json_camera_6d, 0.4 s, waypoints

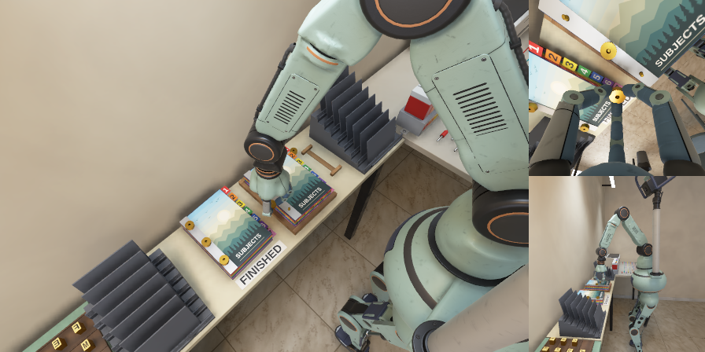R 17 70 802, 5 57 82, 75 53 -41, 18, tips 0 -17 147, 15 9 146, -15 9 146. Base. Camera 803, -6 -57 -82
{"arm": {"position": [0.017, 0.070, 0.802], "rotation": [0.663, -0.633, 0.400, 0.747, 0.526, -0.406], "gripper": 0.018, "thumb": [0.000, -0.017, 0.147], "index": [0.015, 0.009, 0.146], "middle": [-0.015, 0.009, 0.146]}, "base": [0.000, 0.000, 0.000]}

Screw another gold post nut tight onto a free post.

{"arm": {"position": [0.064, 0.071, 0.818], "rotation": [0.526, -0.720, 0.452, 0.849, 0.410, -0.335], "gripper": 0.004, "thumb": [0.000, -0.011, 0.145], "index": [0.007, 0.005, 0.143], "middle": [-0.008, 0.005, 0.142]}, "base": [0.000, 0.000, 0.000]}
